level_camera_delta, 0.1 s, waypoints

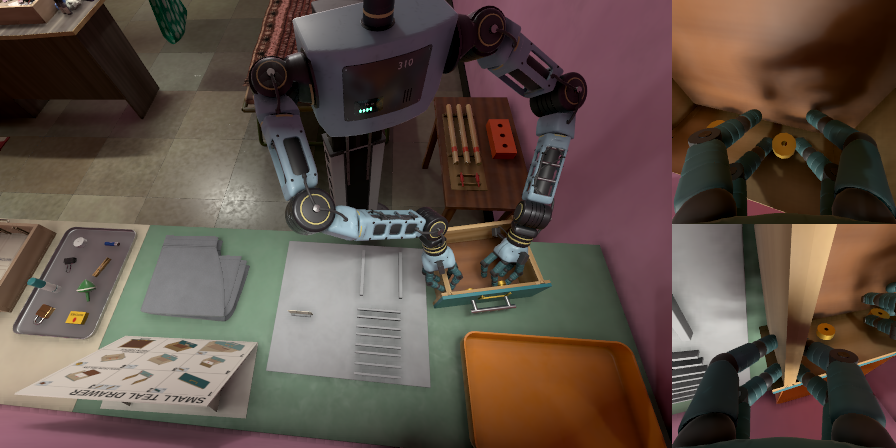R 255 853 260, 30 86 -41, 95 -28 11, 8, tips 18 -12 130, 19 12 131, -19 16 131, -19 -8 130. L 429 897 284, -17 86 -48, 96 26 11, 46, tips 19 31 131, 19 -31 131, -19 -19 134, -19 19 134. Base. Camera 947, -5 88 47, 100 6 0

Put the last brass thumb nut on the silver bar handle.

R500499501501499500492t500523487i500463475m500463476r500534475 L501501496499499501501t500500500i500499500m500513496r500487497 B500500500
